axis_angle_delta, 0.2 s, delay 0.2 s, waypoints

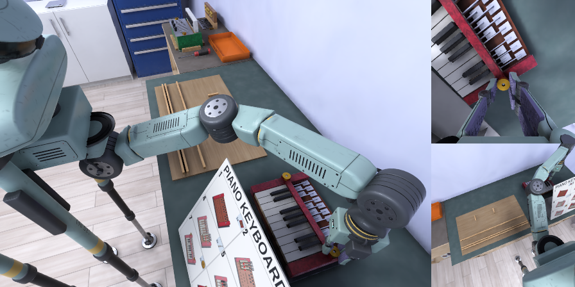R 730 -405 75, 0 0 -100, 83 -55 0, 22. Base. Camera 435 -501 641, 16 66 -73, 96 -28 -4

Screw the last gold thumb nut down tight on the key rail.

position: -0.1 0.1 0.0; rotation: 0.00 0.01 -1.00 49.9; gripper: 1.7
base: 0.0 0.0 0.0
